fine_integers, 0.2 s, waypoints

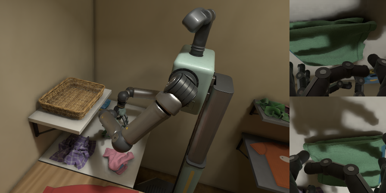R 486 -115 860, 13 4 -99, -99 -9 -13, 3, tips 0 -57 145, 23 77 145, 0 -37 114, -23 78 145. L 481 -22 865, 14 -45 -88, 99 8 12, 8, tips 0 61 145, 23 -89 140, 0 35 115, -23 -85 142. Base. Camera 49 944 1833, 20 -82 -53, -94 -31 13
48582,-11470,86043,-22386,20378,-1017,304,0,-5749,14463,2303,7737,14510,0,-3675,11414,-2303,7816,14478,48076,-2180,86530,18581,19554,-3263,814,0,6066,14518,2303,-8900,14003,0,3481,11546,-2303,-8487,14245,0,0,0

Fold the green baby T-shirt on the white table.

48462,-11198,86448,-22295,20127,-1081,1331,0,-4249,14663,2303,10237,12910,0,-375,13914,-2303,10216,12878,47561,-1843,87439,18579,19463,-3043,3215,0,6666,14518,2303,-10300,12903,0,81,13946,-2303,-10287,12945,7,-6,1
